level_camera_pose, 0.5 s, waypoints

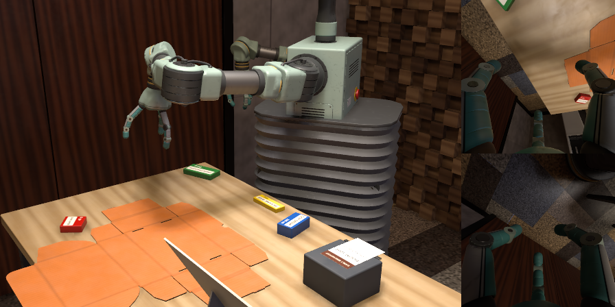R 44 576 2224, 0 100 0, -71 0 -70, 62, tips 0 -39 146, 33 20 147, -34 19 147. L -242 492 1525, -17 98 -1, 68 11 -72, 131, tips 0 74 147, 64 -37 147, -64 -37 147. Base. Camera 657, 0 34 94, 100 1 0
R511644806500600500429500430062t500500500i500500500m500500500 L439623631483598499568511428131t500500500i500500500m500500500 B500500500

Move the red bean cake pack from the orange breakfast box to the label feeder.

Rt500500501m499500500 L420631602483598499598517498100t500487500i485508500m515508500
